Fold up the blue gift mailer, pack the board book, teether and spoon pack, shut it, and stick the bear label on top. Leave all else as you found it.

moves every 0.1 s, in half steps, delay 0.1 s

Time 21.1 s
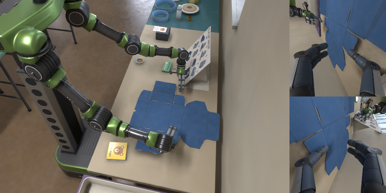C550 R536798426535545582518411542049t500467645i512533646m488533646e439748417 L557798515495545411503589545050t500534645i512467647m488467647e476733552

R495500481482500507500 L502498519519500498500
R496492488487500506500 L500492513514500499500
hold
hold
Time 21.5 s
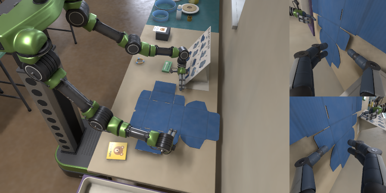C550 R536800421533555577521416551049t500467645i512533646m488533646e440748418 L559800520496555417503583555050t500534645i512467647m488467647e476733552

hold
R492492483496502501500 L494488479503500500500
R486488470494502502500 L490480462507502499500
R486488473494502502500 L490482465
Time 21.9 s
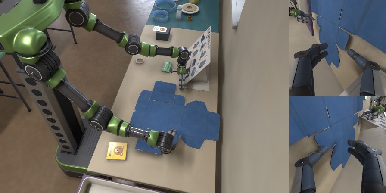C550 R536800421532557576522418552049t500467645i512533646m488533646e440748417 L559800519496556418503583556050t500534645i512467647m488467647e476733551

R490494485 L492488481
hold
hold
hold
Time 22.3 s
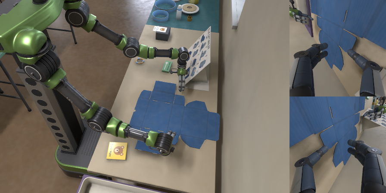C550 R534799417532559574524419554049t500467645i512533646m488533646e439748417 L558798514495559419504581559050t500534645i512467647m488467647e474736548

R498498501
hold
R498508501496500501500 L496508498506500501500
R499526506490500503500 L496528495513500500500
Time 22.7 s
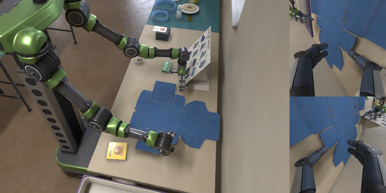C550 R534799417532559574524419554049t500467645i512533646m488533646e439748417 L558798515495559419504581559050t500534645i512467647m488467647e474736548

R500536510487500506500 L495536491514500501500
R501532514 L496532488510500500500
R501520514 L494520487
R501508514 L494510487
